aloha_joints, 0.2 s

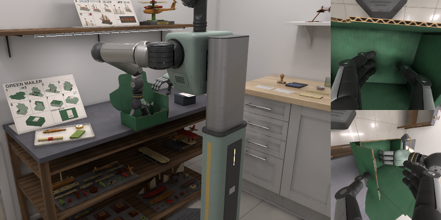R joints 87 66 -102 125 -35 11 61, 443 -99 972, 8 73 -67, -1 68 74, 77, tips 0 -47 145, 23 48 147, 0 47 147, -23 48 147. L joints 92 17 -117 102 -63 -4 80, 460 59 820, 0 -1 -100, 6 100 -1, 46, tips 0 33 145, 23 -32 146, 0 -31 146, -23 -31 146. Torso joints 748. Base. Camera -847 1070 1423, 69 -65 -31, -69 -73 -1
[1.599, 0.296, -2.042, 1.778, -1.102, -0.071, 1.402, 0.37, 0.000, 0.033, 0.145, 0.023, -0.032, 0.146, 0.000, -0.031, 0.146, -0.023, -0.031, 0.146, 1.522, 1.155, -1.788, 2.185, -0.617, 0.200, 1.058, 0.61, 0.000, -0.047, 0.145, 0.023, 0.048, 0.147, 0.000, 0.047, 0.147, -0.023, 0.048, 0.147, 0.748, 0.000, 0.000, 0.000]

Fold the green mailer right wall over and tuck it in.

[1.587, 0.307, -2.048, 1.774, -1.082, -0.079, 1.385, 0.38, 0.000, 0.034, 0.146, 0.023, -0.032, 0.147, 0.000, -0.031, 0.147, -0.023, -0.031, 0.146, 1.511, 1.313, -1.782, 2.146, -0.646, 0.354, 0.924, 0.56, 0.000, -0.043, 0.145, 0.023, 0.046, 0.147, 0.000, 0.045, 0.147, -0.023, 0.047, 0.147, 0.747, 0.000, 0.000, 0.000]
